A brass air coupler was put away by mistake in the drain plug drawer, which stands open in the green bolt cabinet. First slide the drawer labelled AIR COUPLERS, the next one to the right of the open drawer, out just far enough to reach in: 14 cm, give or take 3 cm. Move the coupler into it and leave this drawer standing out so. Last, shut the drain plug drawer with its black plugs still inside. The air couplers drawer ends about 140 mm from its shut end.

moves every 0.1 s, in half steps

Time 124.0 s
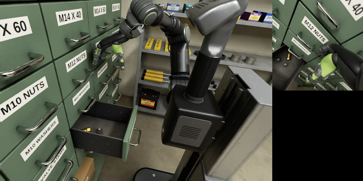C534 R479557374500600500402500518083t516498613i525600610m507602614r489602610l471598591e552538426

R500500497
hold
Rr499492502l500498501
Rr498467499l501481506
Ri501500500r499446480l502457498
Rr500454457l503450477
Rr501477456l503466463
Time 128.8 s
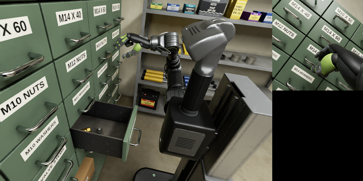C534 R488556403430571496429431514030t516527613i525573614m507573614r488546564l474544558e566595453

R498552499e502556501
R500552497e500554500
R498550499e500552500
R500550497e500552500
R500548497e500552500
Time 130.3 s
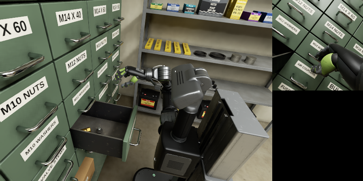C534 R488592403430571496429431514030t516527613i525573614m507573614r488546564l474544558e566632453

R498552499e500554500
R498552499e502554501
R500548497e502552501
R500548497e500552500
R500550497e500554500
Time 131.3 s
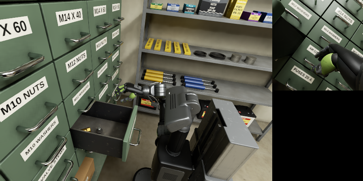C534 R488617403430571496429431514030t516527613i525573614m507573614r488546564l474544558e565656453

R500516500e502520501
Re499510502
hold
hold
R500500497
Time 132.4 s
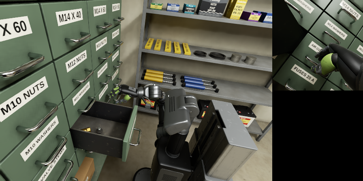C534 R480621405430571496429431513030t516527613i525573614m507573614r488546564l474544558e564658453

R453530508
R463522503
R480510500
hold
hold
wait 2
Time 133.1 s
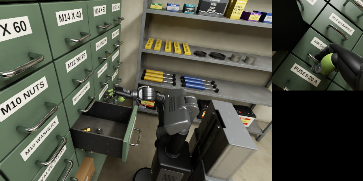C534 R474625406430571495429431513030t516527613i525573614m507573614r488546564l474544558e563660453

Rt500504500i500497500m500498501
Rt500506500i500495500m500496501
Ri500495500
Rt500505500i500495500m500494500
Rt500505500i500496500m500493500
Rt500505500i500495499m500493499
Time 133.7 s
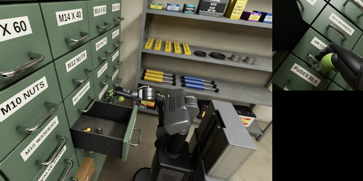C534 R474625406430571495429431513016t516534614i525566613m507567615r488546564l474544558e563660453

Rt500505500m500493500
Rt500505500i501495499m500494500
Rt500506500i501501500m500495500
Rt500506499m500494499
R502502497t500506499m500495499
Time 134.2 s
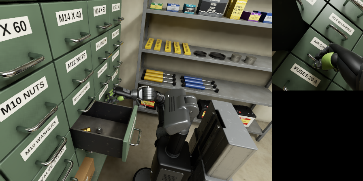C534 R474625406430571495429431514003t516541614i526562613m507558615r488546564l474544558e563660453

R511500495t500503499i500498499m500499499
R525500493t502512495i499492498m499494497r500500499l500500499
R546500491501500498500t504523489i498486496m499488494r500500497l501500498
R567498486500500497500t505529483i497481493m498482490
R582498485501500496500t505528484m498485491l501500498
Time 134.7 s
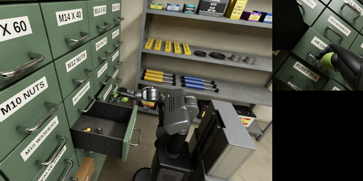C534 R481625405430572495429431514000t516544612i527560612m508556614r488547562l474544557e566661453

R589498482499500494500t505529484m497487493r500500498l501500498
R594496481499500494500t506529484i493486495m498490495r500500498
R592494482501498496500m498491496r500500498l500500498
R580494484502498494500
R568494487t507530484i496485494r500500498l500500498
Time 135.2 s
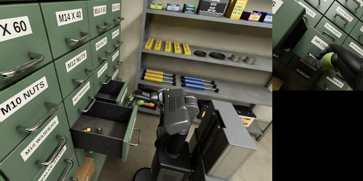C534 R502626401433574495426434514000t515543612i525559612m508553613r488546559l475544554e570664453

R551494490501500496500
R535494493
R519494494r500500498l500500499
hold
hold
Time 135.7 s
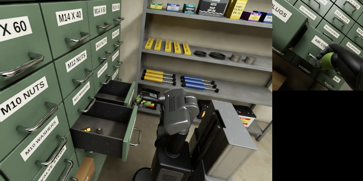C534 R510626399434575495425435514000t515543612i523558612m508553613r488546557l475544552e571664453

hold
R501494498t505523489i500489496m498493496r500501499
R503492500t502508497i500496499m499498499r500501500
Rt500499500i500501500m500501500r500500501
R504492498m500501500r500499501
R507490497t500500499i500502500m501502500r500499500
R508490499t500501499i499503501m501503500
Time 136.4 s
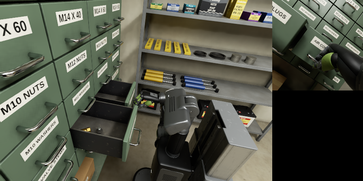C534 R511625399434575495425435514003t515537614i523558611m508554613r488546557l475544552e570663453

R514486500t501498499i500509502m501509501r500500501l500500501
R518484498t501492498i501519502m500517500
R521484498t502484498i502521502m499524500r500500505l499500503
R517488497t501484499i502515501m500516500l500500503
R510492500t501491501i502508500m498509501
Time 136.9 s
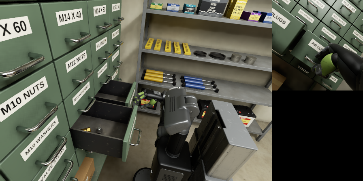C534 R515621399434575495425435514037t516524612i524577614m508577613r488546560l474543555e570661453

Rt500498501i501502500r499500503l500500503
Rt500501501i501499500
hold
Rr500500501
R498498496
R500492497e500492500
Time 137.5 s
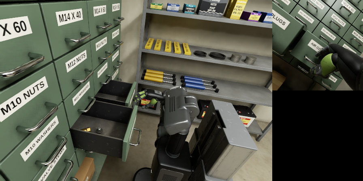C534 R516621399434575495425435514040t516522613i526578614m507579614r488546563l474543557e570660453

R498484499e500484500
R498474499e502476501
R498466499e500466500
R500456497e500456500
R498448499e500450500
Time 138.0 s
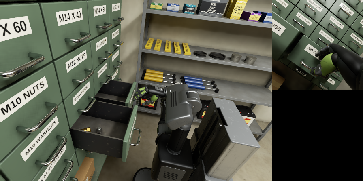C534 R516615399434575495425435514040t516522613i526578614m507579614r488546564l474543557e570653453

R498438499e498442499
R500438497e498442499
R500446497e498448499
R498456499e500456500
R498454499e500456500
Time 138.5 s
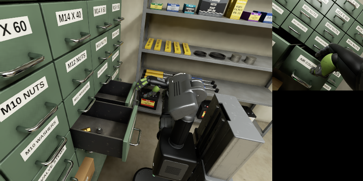C534 R516601399434575495425435514040t516522613i526578614m507579614r488546564l474543557e569640452

R498454499e500456500
R500454497e500456500
R498460499e502460501
R498456499e502456501
R500450497e500452500
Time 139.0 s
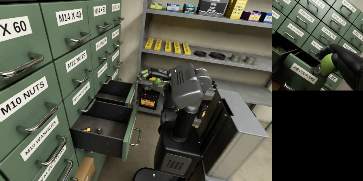C534 R516590399434575495425435514040t516522613i526578614m507579614r488546564l474543557e569629452

R500452497e500454500
R498454499e500456500
R498454499e500456500
R500454497e500454500
R500452497e500454500
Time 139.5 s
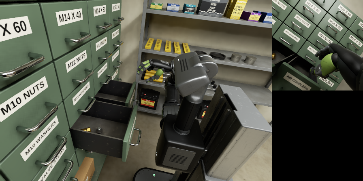C534 R516578399434575495425435514040t516522613i526578614m507579614r488546564l474543557e569618452

R498454499e502456501
R498454499e502456501
R497452498e502452501
R498448496e500450500
R500452497e500454500
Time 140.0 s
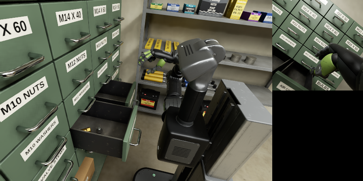C534 R515567399434575495425435514040t516522613i526578614m507579614r488546564l474543557e569606452

R500456497e500458500
R498460499e502460501
R498452499e500456500
R498458499e502460501
R500458497e502460501
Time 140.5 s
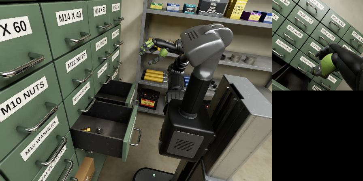C534 R516556399434575495425435514040t516522613i526578614m507579614r488546564l474543557e569595452

R500462497e504460501
R500464497e504464501
R498474499e503474500
R498482499e499484502
Re500494500
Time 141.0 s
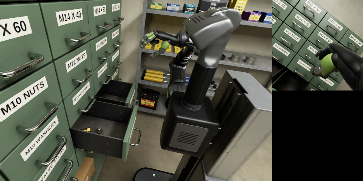C534 R516549399434575495425435514040t516522613i526578614m507579614r488546564l474543557e570588453

hold
hold
hold
R494500498500500497500
R483512500496502492500
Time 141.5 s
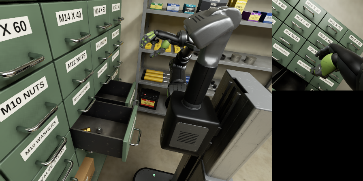C534 R516548399435575495425436514040t516522613i526578614m507579614r488546564l474543557e570588453

R468526504492502484500
R449542510487504476500
R435552512485506470500
R425562508484508467500
R423570501484510464500
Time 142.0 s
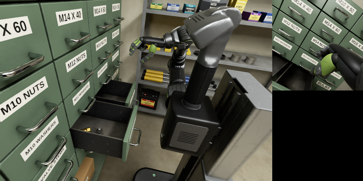C534 R504559402451586488414454523040t516522613i526578614m507579614r488546564l474543557e568588453

R425574488484512464500
R433572474484518467500
R442570451489524470500
R452568429491528474500
R464566410495530479500
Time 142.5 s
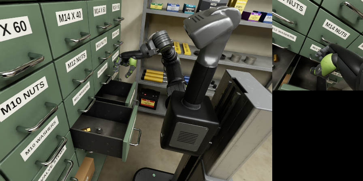C534 R489577394473595483411482541040t516522613i526578614m507579614r488546564l474543557e557578451

R472566399497532483500e406414450
R480564397501532488500e401416432
R483566397500532493500e403422416
R483570400501530496500e413430401
R481574403501530498500e423438388
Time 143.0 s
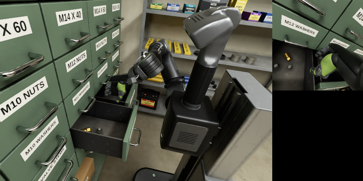C534 R483594370479597489424491564040t516522613i526578614m507579614r488546564l474543557e534558434

R476582414501528498500
R471586427500526500500
R466588451498524499500
R461580472497520500500e449514441
R459564493497514500500e462522468
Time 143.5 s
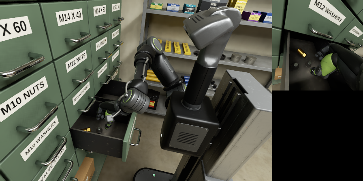C534 R475614355478597494439491579040t516522613i526578614m507579614r488546564l474543557e518553411

R463546500497508500500e473520486
R476522503
hold
R500500500500500500500
hold
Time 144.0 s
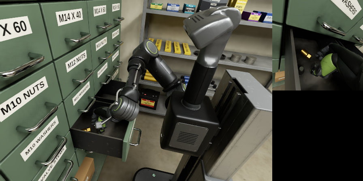C534 R470621356478597494442492581040t516522613i526578614m507579614r488546564l474543557e515556409

hold
hold
R501498498
hold
R503496500
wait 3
R482512502498504499500
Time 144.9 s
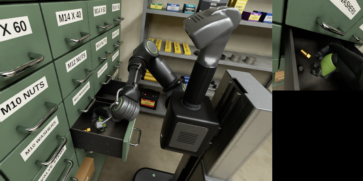C534 R470620356478597494442492581040t516522613i526578614m507579614r488546564l474543557e515556409

R463526503497506498500
R447532502497506498500
R445526495497504498500
R453518491497504498500e479522485
R465510487
